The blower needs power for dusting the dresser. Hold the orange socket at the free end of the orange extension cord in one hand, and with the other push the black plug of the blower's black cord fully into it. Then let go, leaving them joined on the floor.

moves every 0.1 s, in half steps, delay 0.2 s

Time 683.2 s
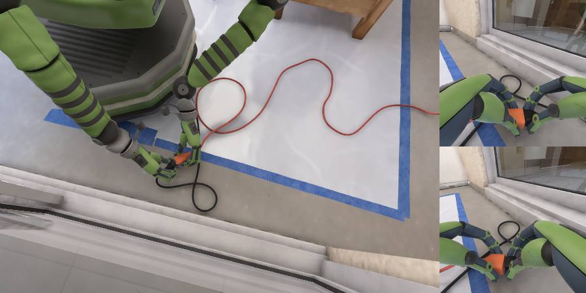C570 R465708310547585525543503410024t508531647i522568645m505571645e405574346 L472708315457580459427496569030t508474648i521430645m505428645e542615407

hold
hold
hold
R518496515501490498500 L480496491500508500500
R512496509499486502500 L487496495501512496500
R507494505496482505500 L494496500502516494500
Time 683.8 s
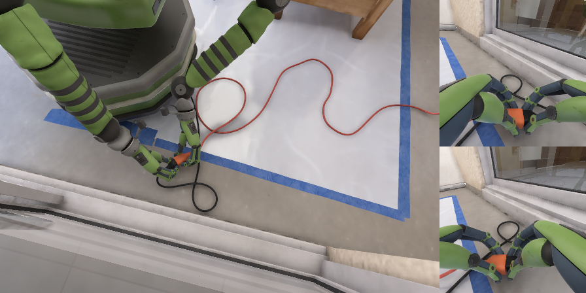C570 R466708311549584524540503408023t507531646i521568645m505571645e406575347 L472709315457579457425496566030t507474648i521430645m505427645e542616405

R500496500495482507500e505496504 L499498502505518493500
R495496496495484509500 L502498505505516493500
R492496493495486509500 L508498507505514491500
R491496495 Lt505461494
Rt504538493 L507498505
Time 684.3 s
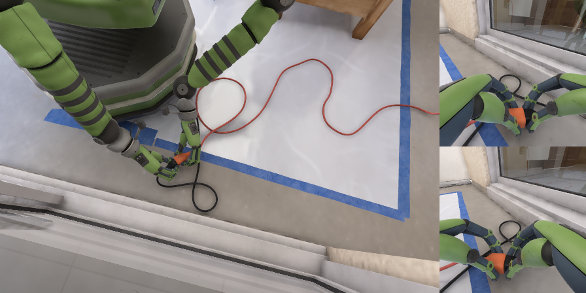C570 R465708311544586525547502412024t511531647i522568645m505570645e407574348 L472708316457582462430497571030t511474648i522430645m506428645e545612401

R493496495 Lt501462493i498531487
R493496495500498500500 L507498505501502498500
hold
hold
Rt501538493m500481492 L505500504
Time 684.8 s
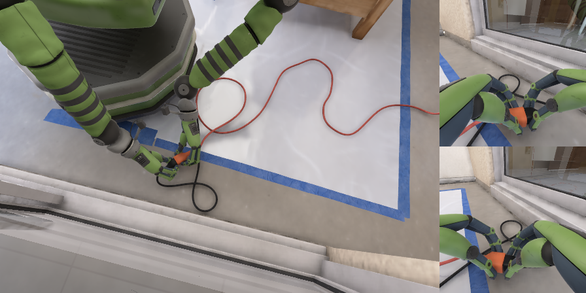C570 R465708311541588525550502413023t513530647i523568645m506569645e407573348 L473708316458584465433497574030t513474648i524430645m506428646e546610399

R496506494t500532495i498472489m500483493 L503508503t499468495i496527490m499517493
R497520497503500499500t500528496i498475490m500484494 L502520501501500496500t499472496i497525491m499516493
R499532497503500497500m500485494 L500532500t499475497i497523492m500515494
R500534500504498495500t499528495 L498534499502500494500t500476497i498522492
R502532501t499530495 L498530499t500477498m500514495
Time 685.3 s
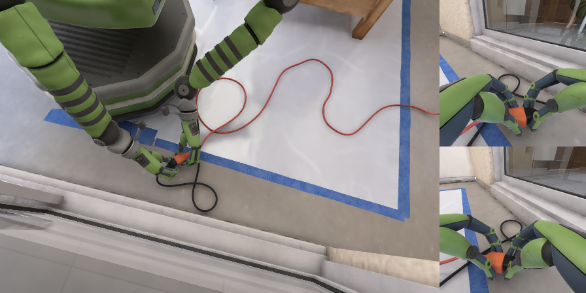C570 R465709311541588526550502414024t513529648i524568645m506569645e407575348 L472709316458584465433497574031t511475648i523429645m506428646e546610398

R502526501502498494500 L496524499501502496500t500478498i498521493
R501518503 L496516499t501478498
R502510501t499533495i497475490m499485494 Lt501479498i498520493
hold
Rt499535494i497474490m500484494 L498500499500500500500
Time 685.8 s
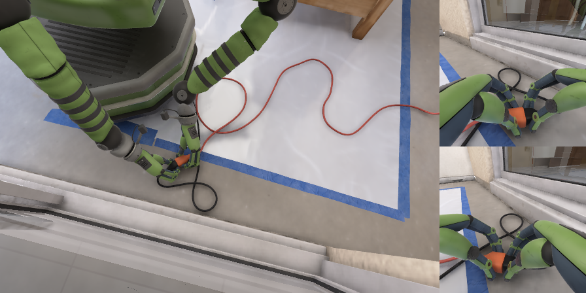C570 R465716311543586527550502413025t512528648i523568645m506569645e404582347 L472716316461586467433498574032t510476647i523430645m507428646e544614396

Rt500539492i498472489m500483494 Le499504504
Rt500540491i498471488
Rt500540492m500483493
Rt500539492i497472488
Rt500529496i497478492m500487495 Lt501483500i499515496m500510496
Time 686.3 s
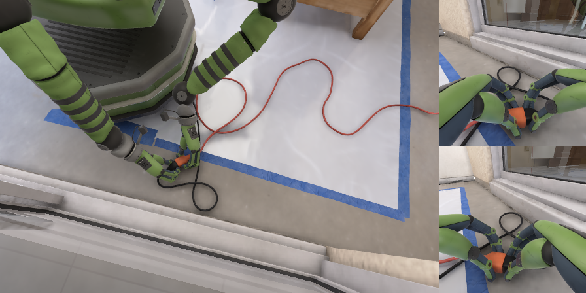C570 R465716311543586527550502413024t511528648i523567645m506569645e404583347 L472716316461586467433498574033t509477647i523430645m507428646e544615396

R502500501t500509499i499492498m500495499 L497500501t500494500i500505499m500504499
R502502501t500499500i500501500m500501500 L497502501t500501500i500499500m500499500
Rt500499500i501502500 Lt500502500i500499500m500499500
Rt500501500i501502500m500502500 L498502499500502500500t500502500i500498500m500499500
Rt500501500i500503500m500503500 Lt500502500i500498500m500499500
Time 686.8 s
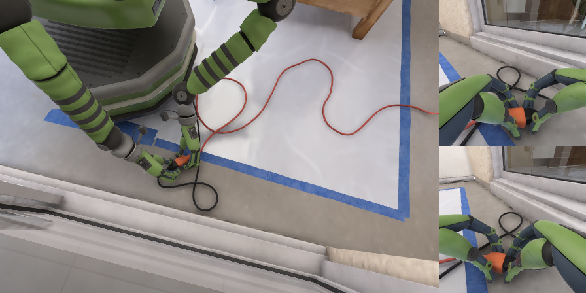C570 R465716311543586527550502413030t511524647i523568645m506570645e404583347 L472716316461586467433498574037t509479647i523428645m507426646e543615397

R500498500t501495500i500505500m500505500 L500498500t501508499i500495499m500496499
R500486500t502484499i500510499m500509499 L500486500t504518498i499491499m499492498
R498468499t504476497i500512499m500511498 L502468501t505522497i500487499m499486497
R496444499i500507499m500507498 L503442503t504515498i500492500m499488497e520466503
R491422497t502492499i500501500m500501500e510418491 L508422507i500498500e529450509
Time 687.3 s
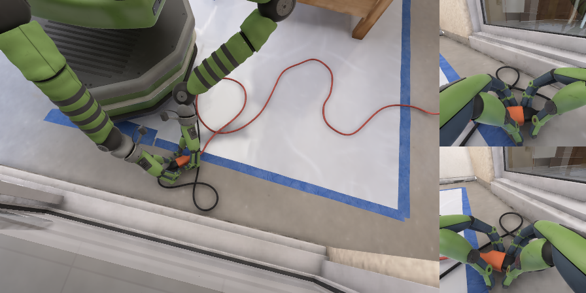C570 R465716311543586528551502414048t512514647i523577644m506577645e403583347 L472716316461586467433498575057t511491646i523420644m507418645e544615396

R486402493t500501500m500498500e506398489 L513402511i500502500m500501500e536434513
R479388488i500498500e498386489 L520388516t501500500m500505501e541418515
R476382485m500499500e490382488 L522382517m500506501e541410517
R474386484m500499500e483388489 L523386519m500505501e539406516
R475400487e480402491 L521400518m500503500e532414516
